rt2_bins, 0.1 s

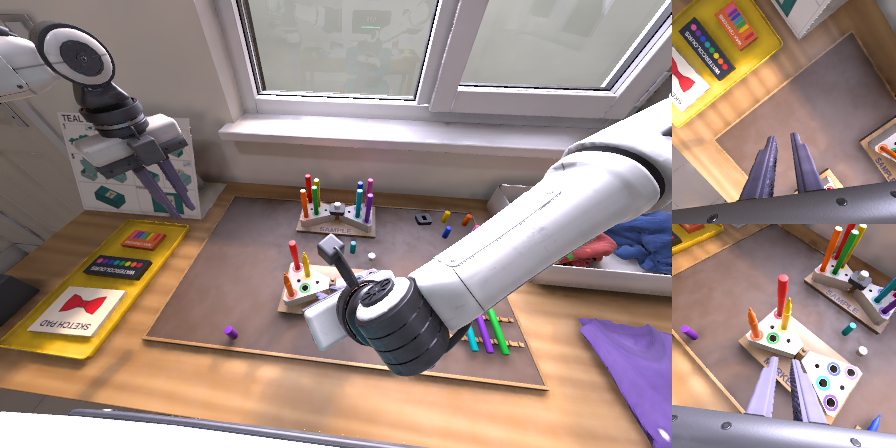R 343 41 112, 46 32 -83, 57 -82 0, 18. L 460 361 209, 0 0 -100, 87 -50 1, 21. Base. Camera 149 7 528, 68 6 -73, 9 -100 0

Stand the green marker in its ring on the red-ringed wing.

0 128 116 129 122 140 121 218 128 128 128 128 128 128 214 128 128 128
